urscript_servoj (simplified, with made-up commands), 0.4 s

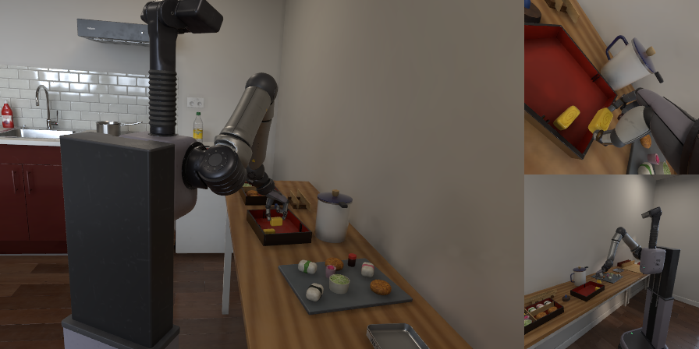R joints 139 3 10 121 85 39 -34, 459 -186 96, -1 0 -100, 61 -79 0, 25, tips 12 13 105, 13 65 105, 5 36 58, -8 34 52. Torso joints 820. Base. Camera -705 -552 557, 91 34 -25, 36 -93 7
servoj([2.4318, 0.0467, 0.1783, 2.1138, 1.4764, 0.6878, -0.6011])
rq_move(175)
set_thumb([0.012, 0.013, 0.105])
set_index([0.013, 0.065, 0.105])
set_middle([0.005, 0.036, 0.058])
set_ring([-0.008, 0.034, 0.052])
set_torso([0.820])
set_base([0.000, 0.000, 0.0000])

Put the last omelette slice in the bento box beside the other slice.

servoj([2.3424, 0.0246, 0.1702, 2.0817, 1.3937, 0.6857, -0.4854])
rq_move(221)
set_thumb([0.013, 0.017, 0.104])
set_index([0.013, 0.062, 0.105])
set_ring([-0.008, 0.034, 0.053])
set_base([0.000, 0.000, 0.0001])
